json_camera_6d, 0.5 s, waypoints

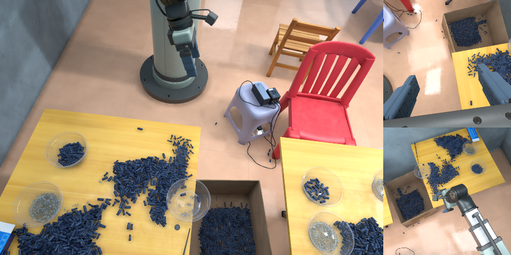R 5 -200 796, 25 68 69, -9 73 -68, 94. Camera 1377, 7 -53 -84
{"arm": {"position": [0.005, -0.200, 0.796], "rotation": [0.962, -0.108, -0.249, -0.094, 0.728, -0.679], "gripper": 0.094}}

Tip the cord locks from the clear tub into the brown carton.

{"arm": {"position": [-0.111, -0.185, 0.796], "rotation": [0.749, 0.093, -0.656, -0.565, 0.607, -0.559], "gripper": 0.094}}
